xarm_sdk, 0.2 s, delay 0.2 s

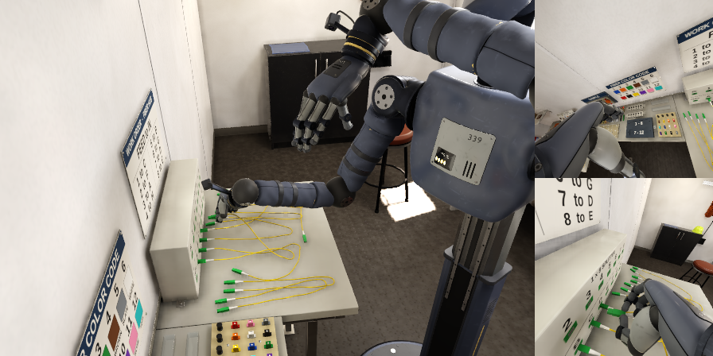R 490 -514 1032, 36 -25 -90, -49 -87 5, 0, tips 17 36 106, 19 56 109, 6 45 63, -10 43 56, -22 41 51. L 432 -85 1471, 0 0 -100, -100 0 0, 96, tips 15 12 123, 21 -106 124, 4 -106 125, -13 -107 122, -28 -104 102. Base. Camera 863 419 1787, -44 -73 -53, -84 54 -5
right.set_servo_cartesian([489.6, -514.5, 1032.5, 177.1, -26.0, -28.4])
right.set_gripper_position(0)
right.move_thumb(16.8, 35.9, 106.2)
right.move_index(19.0, 55.7, 108.9)
right.move_middle(6.3, 44.6, 62.5)
right.move_ring(-10.0, 43.1, 55.7)
right.move_little(-21.8, 41.4, 51.1)
left.set_servo_cartesian([432.5, -85.5, 1471.1, 180.0, 0.0, -90.0])
left.set_gripper_position(850)
left.move_thumb(15.1, 12.0, 123.1)
left.move_index(21.1, -105.7, 124.2)
left.move_middle(4.0, -106.2, 125.3)
left.move_ring(-12.5, -106.9, 121.6)
left.move_little(-28.1, -104.4, 102.2)
base.move(0.0, 0.0, 0.0)

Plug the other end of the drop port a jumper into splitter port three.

right.set_servo_cartesian([506.9, -524.2, 1033.0, 177.1, -26.0, -31.6])
right.move_thumb(19.4, 54.8, 94.9)
right.move_index(22.3, 37.7, 95.2)
right.move_middle(6.3, 44.6, 62.4)
right.move_ring(-10.1, 43.4, 55.4)
right.move_little(-21.2, 41.1, 51.0)
left.set_servo_cartesian([432.8, -85.6, 1471.0, 179.9, 0.0, -90.0])
base.move(0.1, 0.0, 0.0)
